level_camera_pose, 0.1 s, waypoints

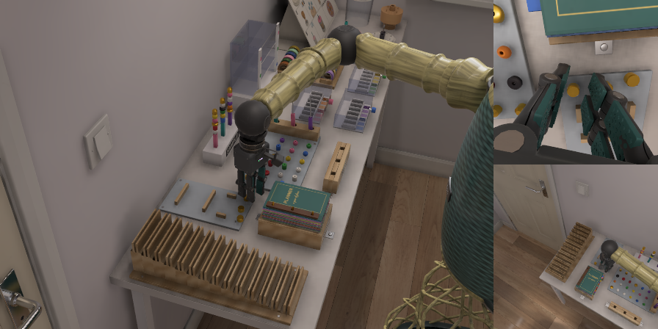R 25 1037 1155, 0 100 0, -65 0 -76, 26. Base. Camera 1091, 1 64 77, 100 -1 0
R506759539500600500435500424026 B500500500

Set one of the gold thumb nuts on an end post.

R506762539500600500435500424024 B501500500
